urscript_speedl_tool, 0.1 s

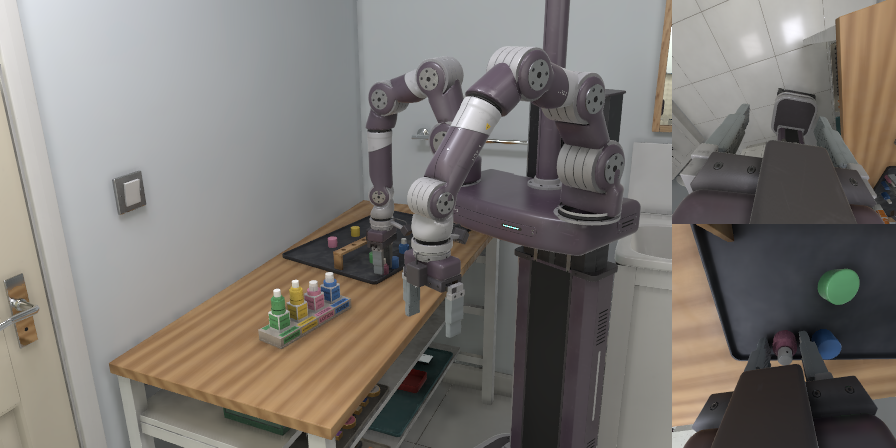R 102 718 1695, 0 100 0, 51 0 86, 43. L 146 530 1006, 0 100 0, -58 0 82, 94. Base. Camera 742, -2 32 95, 100 5 0

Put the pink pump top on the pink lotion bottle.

speedl(in_tool([0.000, 0.000, 0.000, 0.00, 0.00, 0.00]), a=5) # right
rq_move(190) # right
speedl(in_tool([0.000, 0.000, 0.000, 0.00, 0.00, 0.00]), a=5) # left
rq_move(0) # left
set_base([0.000, 0.000, 0.00])
